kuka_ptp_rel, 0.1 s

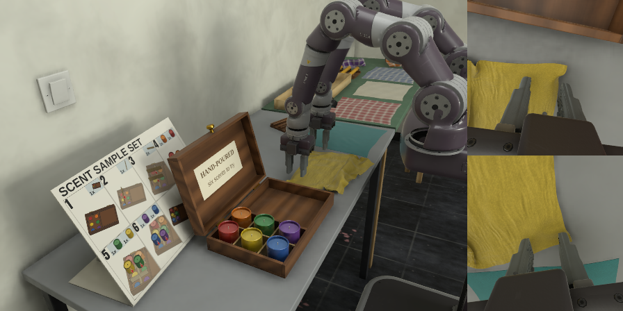R joints -17 43 18 98 2 21 -76, 439 -73 42, 0 1 -100, 100 1 0, 34. L joints -8 37 26 98 0 18 98, 437 138 42, 2 0 -100, 100 1 2, 36. Torso joints 718. Base. Camera 10 1146 650, 49 -75 -45, -85 -52 -6

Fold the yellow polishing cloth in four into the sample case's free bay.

R: PTP_REL {A1 -0.04, A2 1.22, A3 0.24, A4 -0.81, A5 0.06, A6 -0.65, A7 -0.53}
L: PTP_REL {A1 -0.13, A2 0.98, A3 0.41, A4 -0.49, A5 -0.01, A6 -0.90, A7 0.13}
